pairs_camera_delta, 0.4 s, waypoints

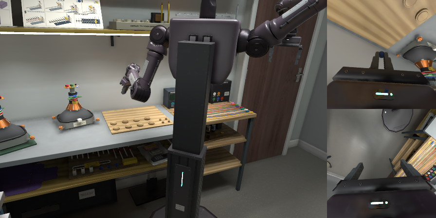R 612 -246 1131, -3 93 36, -84 -22 50, 110. L -286 -123 1592, -43 69 58, -58 28 -77, 13. Base. Camera 661, 3 -93 -36

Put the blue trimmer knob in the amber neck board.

R: position x=+0 y=+0 z=+0 rotation rx=+0.0 ry=+0.0 rz=+0.0 | L: position x=-123 y=-52 z=-68 rotation rx=+0.4 ry=-21.4 rz=-7.9 grip=-13 | base forward=+0 left=+0 turn_left=+0.0
